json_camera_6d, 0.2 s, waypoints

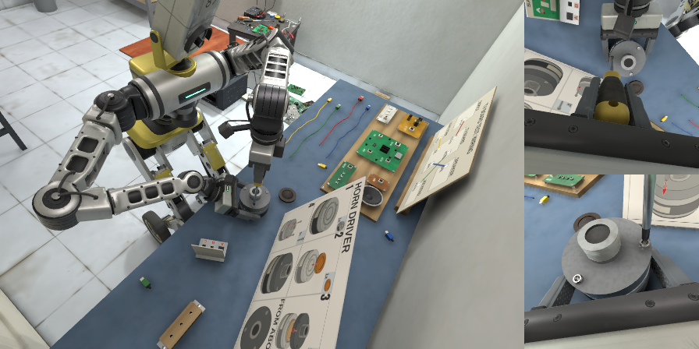R -24 86 881, 81 31 50, 9 77 -63, 92. L -6 -6 709, -11 63 77, 17 -75 64, 32. Base. Camera 1538, 10 -63 -77
{"right": {"position": [-0.024, 0.086, 0.881], "rotation": [0.581, -0.551, -0.600, 0.087, 0.774, -0.627], "gripper": 0.092}, "left": {"position": [-0.006, -0.006, 0.709], "rotation": [-0.980, -0.196, 0.025, 0.166, -0.748, 0.643], "gripper": 0.032}, "base": [0.000, 0.000, 0.000]}

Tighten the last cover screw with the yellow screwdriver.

{"right": {"position": [-0.024, 0.086, 0.881], "rotation": [0.580, -0.553, -0.598, 0.091, 0.774, -0.627], "gripper": 0.088}, "left": {"position": [-0.007, -0.007, 0.710], "rotation": [-0.941, 0.186, -0.284, -0.322, -0.748, 0.580], "gripper": 0.018}, "base": [0.000, 0.000, 0.000]}
